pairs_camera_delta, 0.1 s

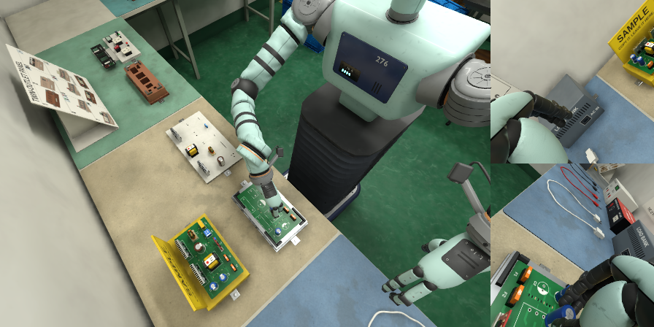R 85 129 695, 9 51 85, 37 78 -51, 11, tips 12 27 104, 17 50 105, 4 51 105. L 263 169 369, 7 48 87, 78 -57 26, 81, tips 13 10 103, 18 -89 104, 3 -90 105. Base. Camera 767, -7 -48 -87

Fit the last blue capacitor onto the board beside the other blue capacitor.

R: position x=+18 y=+19 z=-12 rotation rx=-0.7 ry=-4.3 rz=-7.9 grip=-11 thumb thumb_x=+1 thumb_y=+11 thumb_z=-3 index index_x=+0 index_y=-7 index_z=-3 middle middle_x=+0 middle_y=-3 middle_z=-1 | L: position x=+0 y=+0 z=+0 | base forward=+0 left=+0 turn_left=+0.0
